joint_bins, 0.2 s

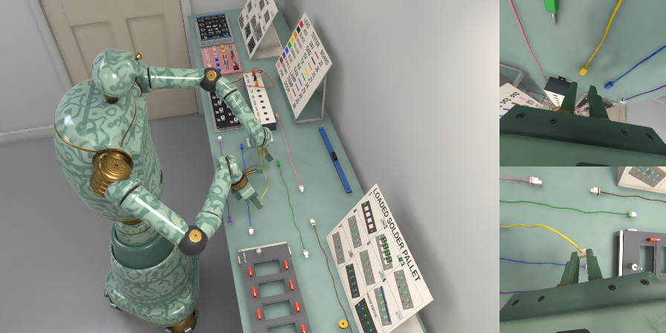R joints 64 37 -71 114 76 -114 83, 505 -164 109, 45 -9 -89, 32 -91 26, 15. L joints 92 7 -122 64 117 -114 18, 540 200 62, 0 65 -76, -99 -12 -11, 22. Torso joints 344. Base. Camera 455 -1233 1448, 2 68 -73, 100 -8 -5

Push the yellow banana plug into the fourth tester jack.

122 132 131 140 111 134 148 0 113 110 125 97 125 118 106 51 128 128 128 128
